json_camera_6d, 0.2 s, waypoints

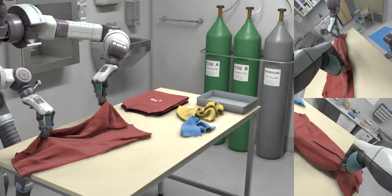R -435 147 1797, 0 96 28, 81 16 -56, 0, tips 18 49 154, 25 66 155, 6 64 154. L -222 2 2061, 3 96 27, 53 -25 81, 0, tips 20 -49 153, 32 -60 154, 6 -63 154. Base. Camera 764, 0 -96 -29
{"right": {"position": [-0.435, 0.147, 1.797], "rotation": [0.588, -0.232, 0.775, 0.809, 0.164, -0.565], "gripper": 0.000, "thumb": [0.018, 0.049, 0.154], "index": [0.025, 0.066, 0.155], "middle": [0.006, 0.064, 0.154]}, "left": {"position": [-0.222, 0.002, 2.061], "rotation": [-0.845, -0.123, 0.521, 0.534, -0.247, 0.808], "gripper": 0.000, "thumb": [0.020, -0.049, 0.153], "index": [0.032, -0.060, 0.154], "middle": [0.006, -0.063, 0.154]}, "base": [0.000, 0.000, 0.000]}

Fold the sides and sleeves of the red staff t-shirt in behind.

{"right": {"position": [-0.450, 0.149, 1.807], "rotation": [0.588, -0.230, 0.775, 0.809, 0.152, -0.568], "gripper": 0.000, "thumb": [0.025, 0.078, 0.142], "index": [0.029, 0.045, 0.147], "middle": [0.007, 0.056, 0.150]}, "left": {"position": [-0.246, 0.007, 2.080], "rotation": [-0.834, -0.097, 0.543, 0.549, -0.244, 0.799], "gripper": 0.000, "thumb": [0.024, -0.077, 0.142], "index": [0.029, -0.043, 0.146], "middle": [0.007, -0.054, 0.150]}, "base": [0.000, 0.000, 0.000]}
